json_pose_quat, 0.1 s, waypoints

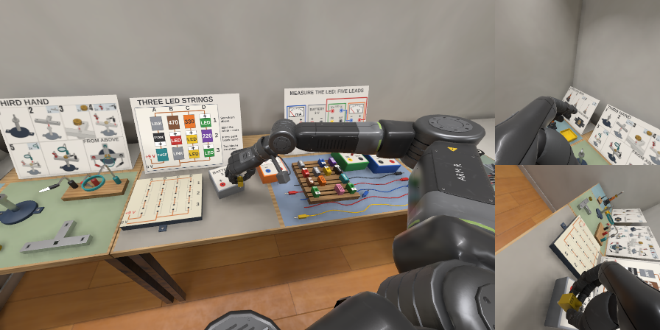R 472 -201 113, 29 -9 -95, 27 96 -1, 12, tips 15 34 124, 24 62 125, 6 61 125, -10 42 56, -22 42 51. L 435 368 441, 77 -22 -60, -50 -79 -35, 96, tips 15 12 123, 21 -106 124, 4 -106 125, -13 -107 122, -28 -104 102. Base. Head -25 40. Camera 99 -36 560, 65 -33 -69, -43 -90 3
{"right": {"position": [0.472, -0.201, 0.113], "rotation": [0.152, 0.136, 0.979, -0.025], "gripper": 0.012, "thumb": [0.015, 0.034, 0.124], "index": [0.024, 0.062, 0.125], "middle": [0.006, 0.061, 0.125], "ring": [-0.010, 0.042, 0.056], "little": [-0.022, 0.042, 0.051]}, "left": {"position": [0.435, 0.368, 0.441], "rotation": [0.037, -0.835, 0.320, -0.446], "gripper": 0.096, "thumb": [0.015, 0.012, 0.123], "index": [0.021, -0.106, 0.124], "middle": [0.004, -0.106, 0.125], "ring": [-0.013, -0.107, 0.122], "little": [-0.028, -0.104, 0.102]}, "base": [0.000, 0.000, 0.000], "head": [-0.444, 0.699]}

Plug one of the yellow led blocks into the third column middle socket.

{"right": {"position": [0.487, -0.162, 0.112], "rotation": [0.154, 0.142, 0.978, -0.023], "gripper": 0.001, "thumb": [0.018, 0.055, 0.116], "index": [0.022, 0.052, 0.121], "middle": [0.005, 0.050, 0.120], "ring": [-0.011, 0.043, 0.056]}, "left": {"position": [0.435, 0.369, 0.441], "rotation": [0.037, -0.835, 0.320, -0.447]}, "base": [0.000, 0.001, 0.000], "head": [-0.442, 0.697]}
